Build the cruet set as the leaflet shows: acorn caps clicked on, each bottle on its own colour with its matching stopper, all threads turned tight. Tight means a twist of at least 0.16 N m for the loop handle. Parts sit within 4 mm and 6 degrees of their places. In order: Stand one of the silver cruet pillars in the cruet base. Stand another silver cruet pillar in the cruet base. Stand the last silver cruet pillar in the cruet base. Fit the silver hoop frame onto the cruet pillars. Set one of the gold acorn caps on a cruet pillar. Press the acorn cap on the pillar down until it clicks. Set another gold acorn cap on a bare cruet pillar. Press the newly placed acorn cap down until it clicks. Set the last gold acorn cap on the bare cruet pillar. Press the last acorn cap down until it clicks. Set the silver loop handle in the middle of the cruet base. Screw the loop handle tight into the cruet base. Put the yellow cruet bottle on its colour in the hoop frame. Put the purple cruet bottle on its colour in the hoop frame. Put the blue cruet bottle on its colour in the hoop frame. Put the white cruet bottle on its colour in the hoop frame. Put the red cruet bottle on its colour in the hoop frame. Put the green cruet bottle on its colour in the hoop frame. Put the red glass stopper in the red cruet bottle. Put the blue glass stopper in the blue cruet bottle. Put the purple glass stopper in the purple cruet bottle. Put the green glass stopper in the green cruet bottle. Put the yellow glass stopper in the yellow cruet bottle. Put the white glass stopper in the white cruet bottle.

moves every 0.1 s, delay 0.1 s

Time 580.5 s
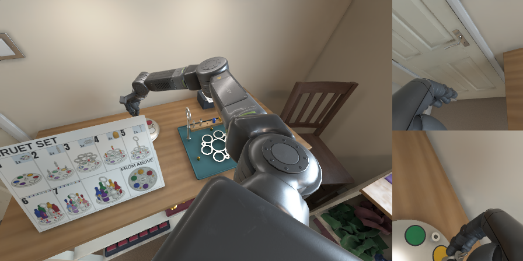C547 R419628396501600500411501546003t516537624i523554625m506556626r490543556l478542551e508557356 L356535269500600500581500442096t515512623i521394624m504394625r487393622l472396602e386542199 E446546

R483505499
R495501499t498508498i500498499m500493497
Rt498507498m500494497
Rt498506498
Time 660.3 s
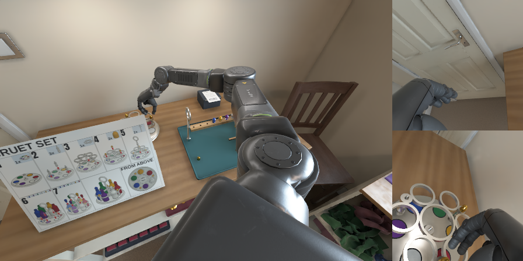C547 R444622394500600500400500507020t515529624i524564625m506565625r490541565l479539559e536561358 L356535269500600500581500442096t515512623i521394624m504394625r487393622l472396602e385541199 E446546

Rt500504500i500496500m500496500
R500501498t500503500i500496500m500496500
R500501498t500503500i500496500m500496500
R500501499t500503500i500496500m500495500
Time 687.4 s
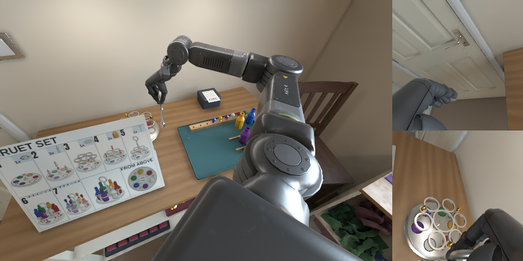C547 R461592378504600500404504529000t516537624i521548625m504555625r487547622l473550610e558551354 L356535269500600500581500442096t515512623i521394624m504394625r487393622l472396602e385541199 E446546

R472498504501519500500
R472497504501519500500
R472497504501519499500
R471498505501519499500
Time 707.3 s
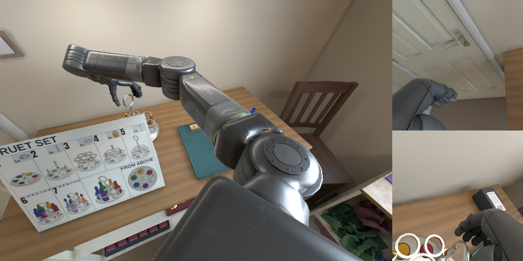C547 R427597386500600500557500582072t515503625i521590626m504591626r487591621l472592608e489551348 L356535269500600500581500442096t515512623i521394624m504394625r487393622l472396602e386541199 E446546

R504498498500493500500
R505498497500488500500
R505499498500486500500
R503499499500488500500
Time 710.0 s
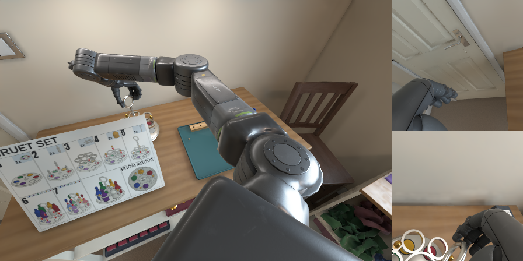C547 R428598386500600500535500594050t515511625i521579626m504572626r487572622l472569609e498551352 L356535269500600500581500442096t515512623i521394624m504394625r487393622l472396602e386541199 E446546

R500498498500501500500m500493499r500495500l500495500
R500498499500502500500m500493499r500495500l501495500
R500498499500503500500m500493499r500495500l501495500
R501499499500505500500m500494500r500495500l500495500
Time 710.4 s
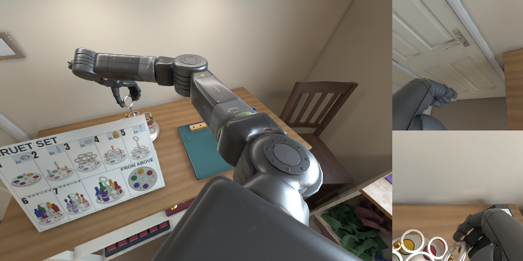C547 R428598386500600500537500593047t515511625i521581625m504565626r487565622l473562609e497551352 L356535269500600500581500442096t515512623i521394624m504394625r487393622l472396602e386541199 E446546

R501499499500507500500m500494500r500495500l500495500
R501499499500508500500m500494500r500495500l500495500
R501499499501508500500m500494500r500495500l500495500
R501499499501508500500m500494500r500495500l500495500
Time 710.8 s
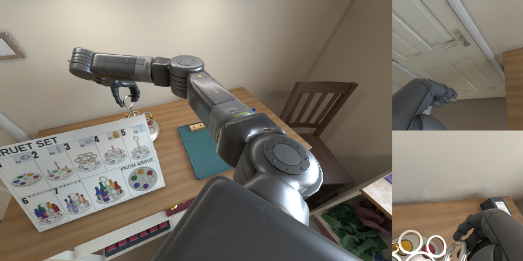C547 R428598386500600500547500588043t515511625i522581625m504557626r487559622l472556609e494551350 L356535269500600500581500442096t515512623i521394624m504394625r487393622l472396602e386541199 E446546

R501498499500508500500m500494500r500495500
R501498498500508500500t500508499i499498500m500499499r500505500l500510500
R501499498500508500500t500514498i499495500m501500498
R501499499500508500500t500513499i499494500
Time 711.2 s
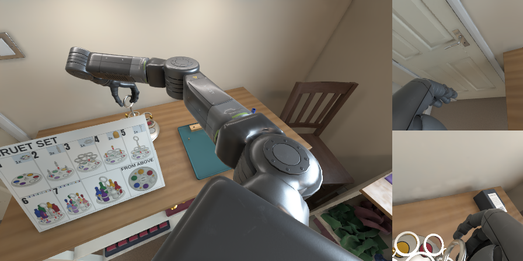C547 R428598385500600500557500582038t515514624i521582625m504553625r487560622l472561609e491552349 L356535269500600500581500442096t515512623i521394624m504394625r487393622l472396602e386541199 E446546

R501499499500508500500i499492500m500499499
R502499499500508500500t501512499i499490500
R503499499500508500500t500511498i499489499m500498500
R502499498500509500500t500513497
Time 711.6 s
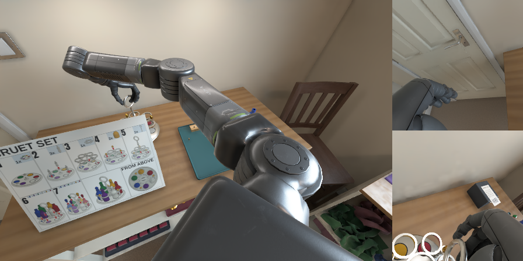C547 R428598386500600500565500576029t517522624i521580626m504552624r487563622l472564609e489552347 L356535269500600500581500442096t515512623i521394624m504394625r487393622l472396602e386541199 E446546

R501499497500508500500t499511497i499491499m500498499
R500498497500508500500t499510498i499491499
R500498497500508500500
R500498497500508500500t499510497i500486498m500494499r500496500l500496500
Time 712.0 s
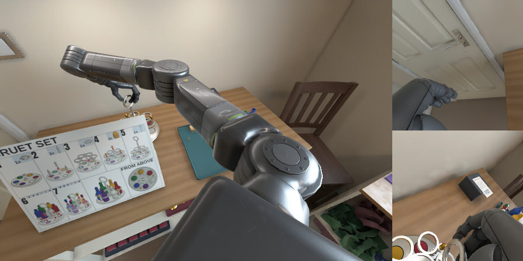C547 R428598386500600500575500566014t518534621i521577625m504550623r487563622l472564609e484552344 L356535269500600500581500442096t515512623i521394624m504394625r487393622l472396602e386541199 E446546

R500498497500507500500t499509498i500486498m500493500r500494500l500494500
R500498498500507500500r500494500l501494500
Rt498507499i500486498m501495500r500495500l501495500
Rt498508498i500486498r500495500l500495500
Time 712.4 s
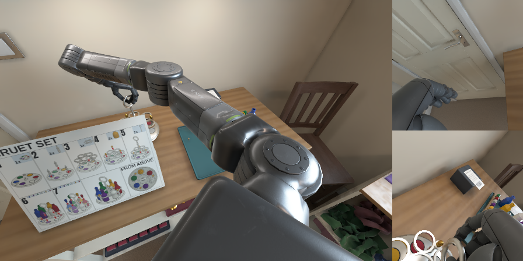C547 R428598386501600500582499558003t519539621i520571625m504543623r487556622l473558609e480552342 L356535269500600500581500442096t515512623i521394624m504394625r487393622l472396602e386541199 E446546

Rt498508497i500487497r500495500l500496500
Rt498508497i500488497m500499499r500496500l500496500
Ri501490498r500497500
Rt497501501i501497501m499504501r500498499
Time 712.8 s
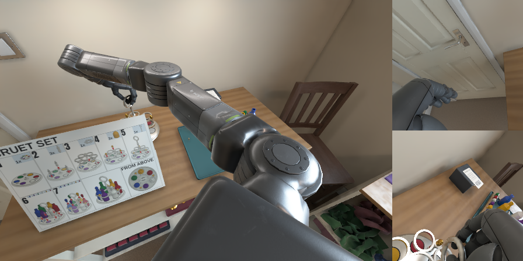C547 R428598385501600500582499558000t519541620i520567625m505541622r487551622l472553609e480552342 L356535269500600500581500442096t515512623i521394624m504394625r487393622l472396602e386541199 E446546

Rt496484506i501509503m499516506r502491491l502497498
Rt496465506i502523503m499543508r504483472l509486485
R501499500t497460503i503534499m501550504r503489455l509483465
R502499500500500500500t499463497i503524498m503543498r501499459l505492457
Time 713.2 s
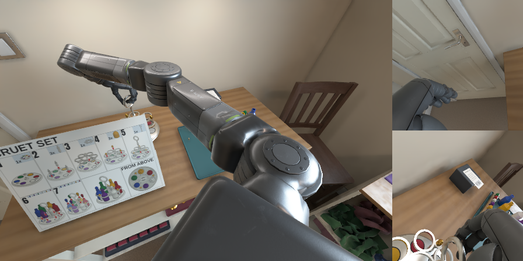C547 R427598386500600500581500558060t516510627i521590628m504580631r491533591l481538592e480552342 L356535269500600500581500442096t515512623i521394624m504394625r487393622l472396602e386541199 E446546

Ri502515496l499501470
R501499499t500488497m501513496l498504486
R501499499l499502496
R501499499500498500500t500505501i501500500m500501499r499502497l500501497
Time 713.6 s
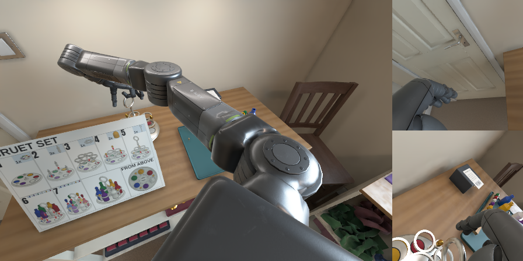C547 R428598386500600500581500558096t515488623i523601626m506605626r491538569l479539561e480552342 L356535269500600500581500442096t515512623i521394624m504394625r487393622l472396602e386541199 E446546

R501499499500488500500t500512501i501494500m500493500l500500498
R501499500500476500500t500512501i500491500m500488500e526498518
R502499500500465501500t499512500i500492499m500489500
R503499500500458501500t499511500i500492499m500489500
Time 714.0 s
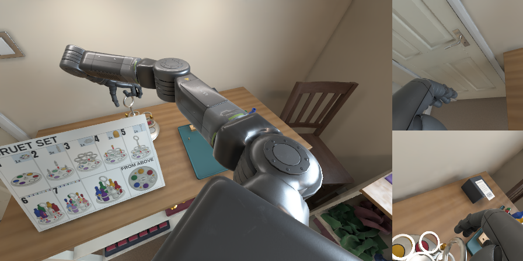C547 R428597385500600500559499581076t515502625i523592626m506595625r490540566l479539559e491550348 L357534269501600500581499442096t515512623i521394624m504394625r487393622l472396602e386541199 E446546

R502497500500456500500t500512500i500490500m500488500
R501499499500456500500t500512500i500489500m500488500e540497516
R500499498499459500500t500511500i500489500m500488500
R500498498499463500500t500509500i500489500m500488500
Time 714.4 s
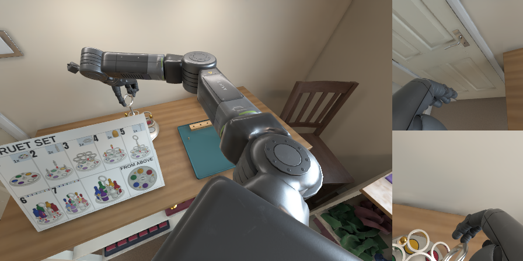C547 R428597386500600500500500600048t515516625i524579626m506580626r490540566l479539559e507550356 L357534269500600500581500442096t515512623i521394624m504394625r487393622l472396602e386541199 E446546

R499499498500471500500t501509498i500495499m500494498r500500499l500500499
R499499498500479501500t502526493i499489498m500488496r500500497l500500498
R499499498500486501500t504539484i498483495m500481493l501500497
R499498498500490500500t504533486i498481495m499481494r500500497l501501497
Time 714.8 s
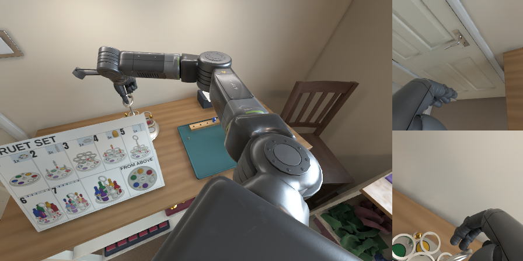C547 R427597385500600500468500595019t516535621i523569624m506570623r490540564l479539558e514551357 L356534269500600500581500442096t515512623i521394624m504394625r487393622l472396602e386541199 E446546

R498498498500493500500t499479506i501507502m500505503r500500502l500500502
R498496501500495501500t500467509m500514506r500500502l500500502
Rt501465507m501517506
Rt500487502m500505502r500500501l500500501
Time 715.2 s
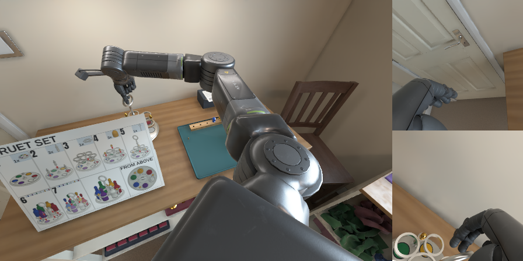C547 R427597385500600500458500591039t515518625i523571625m506573626r490540565l479539558e517551358 L356534269500600500581500442096t515512623i521394624m504394625r487393622l472396602e386541199 E446546

Rt500502499m500499499
Rt500508499
Rm500498499
hold
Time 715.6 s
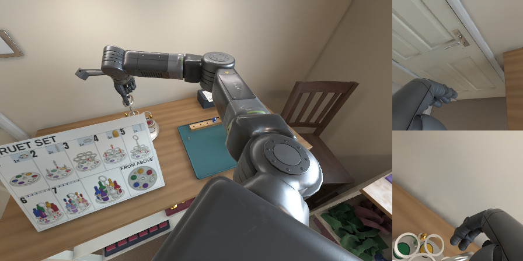C547 R427597385500600500459500591037t515520624i523572625m506573625r490540566l478539559e517551358 L357534269500600500581500442096t515512623i521394624m504394625r487393622l472396602e386541199 E446546

hold
R500499500500506500500
R499499500500511500500
R499499500500513500500e487496497
R500498500500512500500
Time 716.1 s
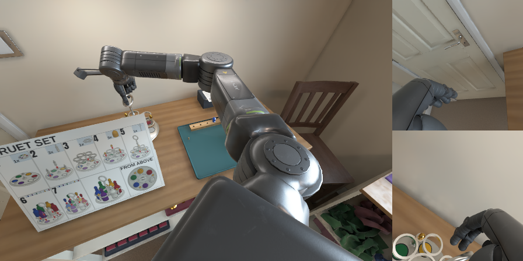C547 R426597385500600500466500594036t516521624i523572625m506572625r490540566l478539559e515551358 L356534269500600500581500442096t515512623i521394624m504394625r487393622l472396602e386541199 E446546

R501498500501511500500
R501500499501509499500
R500499499500508499500
R500498499500508500500t500501500
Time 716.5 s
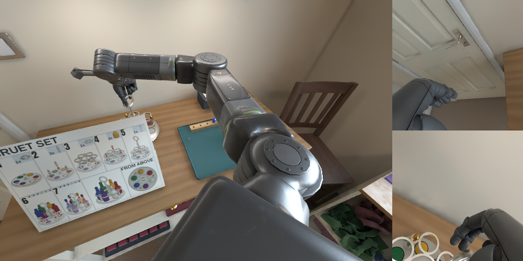C547 R426598386500600500483500599036t515521624i523572625m506572625r490540566l478539559e510551357 L356535269500600500581500442096t515512623i521394624m504394625r487393622l472396602e386541199 E446546

R500498499500508500500
R501499499500508500500
R501499499500508500500t503502500m500499500
R501499499500508500500m500498500
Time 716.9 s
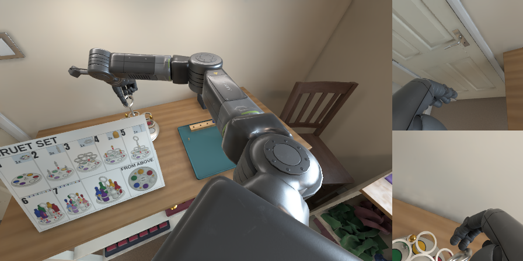C547 R426598386500600500494500600037t512521624i523572625m507573625r490540566l478539559e507551356 L356535269500600500581500442096t515512623i521394624m504394625r487393622l472396602e386541199 E446546

R501499500500507500500t505502500
R501499499500499500500t506502500
Rt507503500m498496499
Rt508503500
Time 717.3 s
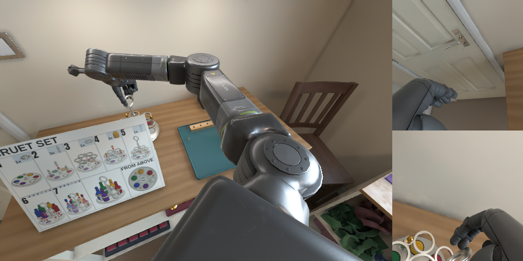C547 R426598386500600500497500600037t512521624i523572625m507574626r490540566l478539559e507551356 L356535269500600500581500442096t515512623i521394624m504394625r487393622l472396602e386541199 E446546

hold
Rt508504500m499496499
Rt508504500
R500498498500495500500t509504500m499495499
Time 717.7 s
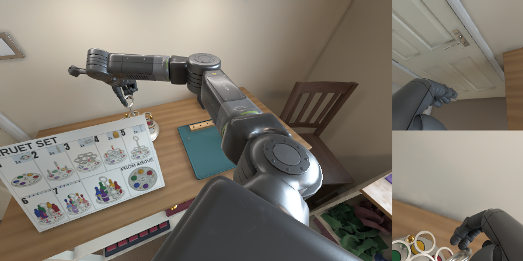C547 R426598386500600500497500600037t513521624i523572625m507573626r490540566l478539559e507551356 L356535269500600500581500442096t515512623i521394624m504394625r487393622l472396602e386541199 E446546

R499498497500487500500
R499498497500483501500t508504500
R499498497500482501500
R499493498500483500500
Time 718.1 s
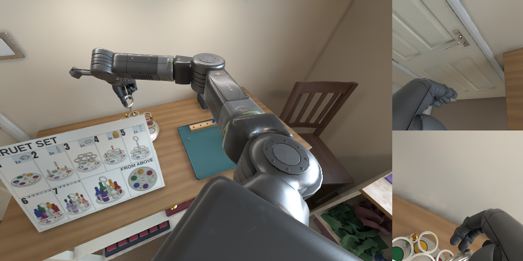C547 R426598385500600500478500598033t517523625i523572625m506570625r490540566l478539559e512552357 L356535269500600500581500442096t515512623i521394624m504394625r487393622l472396602e385541199 E446546

R499486498500485500500t504501500m500501500
R500478498500487501500t502501500m500503500
R501474498500487501500t501501500
R501476498500487500500t497499500e507490501
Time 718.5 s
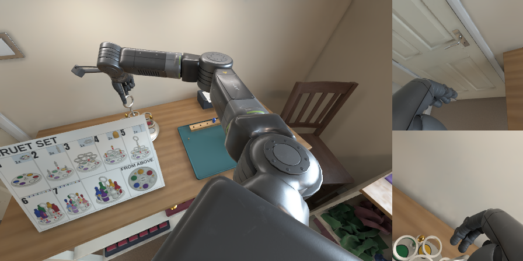C547 R426591385500600500457500590032t521524625i523572625m506571625r490540566l478539559e517550358 L356535269500600500581500442096t515512623i521394624m504394625r487393622l472396602e386541199 E446546

R501479499500487500500t495498500e506491501
R501486500500491500500e504494500
Rt497499500
R501497499
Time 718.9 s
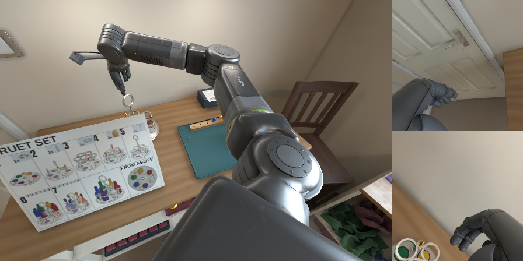C547 R426585385500600500443500582034t516522625i523572625m506572625r490540566l478539559e519547358 L356535269500600500581500442096t515512623i521394624m504394625r487393622l472396602e385541199 E446546

hold
R501498499i500499500m501499501
R513497500500499500500t500501500
R529497501500499501500
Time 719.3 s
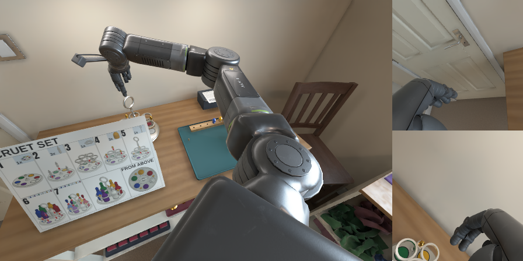C547 R426585385500600500443500582034t515522625i523571625m506571625r490540566l478539559e521548359 L356536269500600500581500442096t515512623i521394624m504394625r487393622l472396602e386542199 E446546

R544501502499498502500
R551507503498497502500
R553510503497497502500
R553511503497497502500
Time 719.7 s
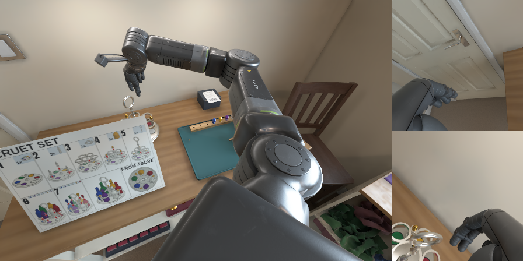C547 R445587386497600498441500580032t515523625i523571625m507571626r490540566l478539559e542551358 L356536269500600500581500442096t515512623i521394624m504394625r487393622l472396602e385542199 E446546

R553511503497496503500
R553511503497495503500
R552511503497495503500
R552511503496496503500
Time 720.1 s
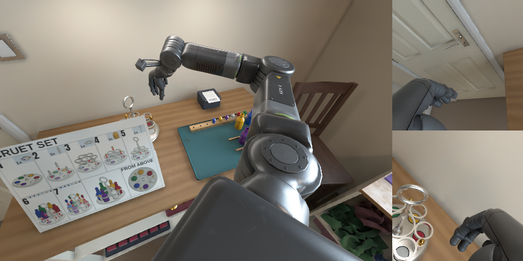C547 R464592388494600494437501577032t515523625i523571625m507571626r490540566l478539559e559552354 L356536269500600500581500442096t515512623i521394624m504394625r487393622l472396602e385542199 E446546

R552511503496496503500
R553511503497496503500e541500474
R553511503497495503500e538502473
R553511503496495504500
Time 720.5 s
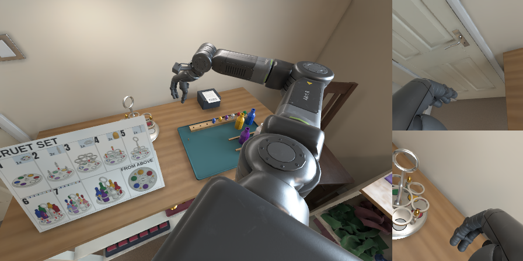C547 R489597390489599488431501573032t515523625i523571625m507571626r490540566l478539559e583551340 L356535269500600500581499442096t515512623i521394624m504394625r487393622l472396602e385541199 E446546

R552510503496495504500
R553512503497495503500
R552511503497495503500
R552511503497496503500
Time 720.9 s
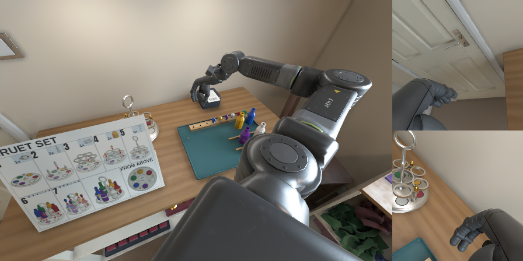C547 R511602392485597482426501567032t515523625i523571625m507571626r490540566l478539559e594550329 L356535269500600500581500442096t515512623i521394624m504394625r487393622l472396602e385541199 E446546

R552511503497496503500e514509482
R552511504497496503500
R551511504497495502500
R552512503497496502500
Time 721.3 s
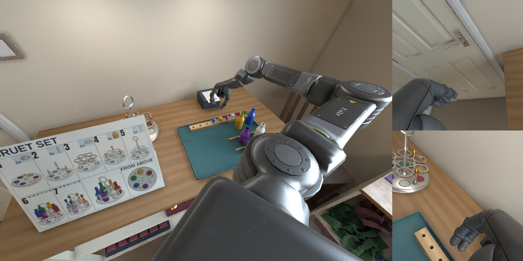C547 R533608393481595477423500563032t515523625i523571625m507571626r490540566l478539559e598554323 L356536269500600500581500442096t515512623i521394624m504394625r487393622l472396602e385542199 E446546

R552512503498496502500
R550512503498497502500
R542513503499498501500
R533514502
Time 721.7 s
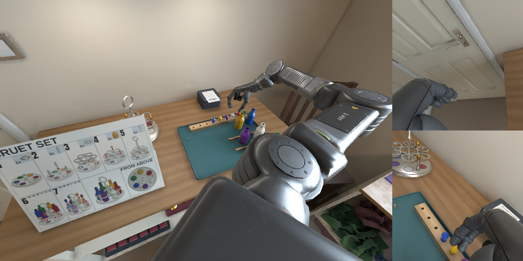C547 R552612395479594473420500560032t515523625i523571625m507571626r490540566l478539559e599557321 L356536269500600500581500442096t515512623i521394624m504394625r487393622l472396602e385542199 E446546

R518510500500499499500
R506503500
hold
hold
